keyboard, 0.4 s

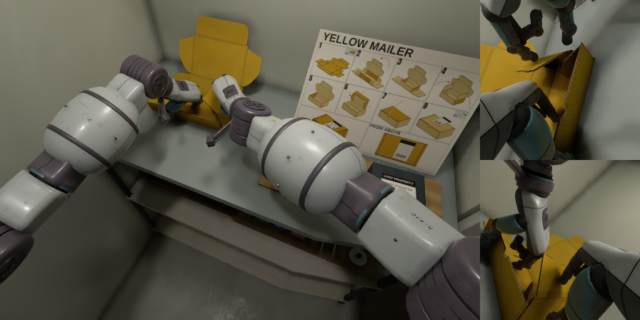R -42 519 599, 2 81 58, -37 -54 76, 35, tips 21 19 154, 22 96 155, 8 54 93. L -201 577 629, -33 89 31, -80 -9 -59, 38, tips 22 -19 153, 20 -102 154, 8 -54 89. Base. Camera 1463, -1 81 59, 100 1 0

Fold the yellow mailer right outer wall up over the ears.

R> r1 x1 L> x2 thumb 0 6 1 index -1 -5 0 middle 0 0 -3
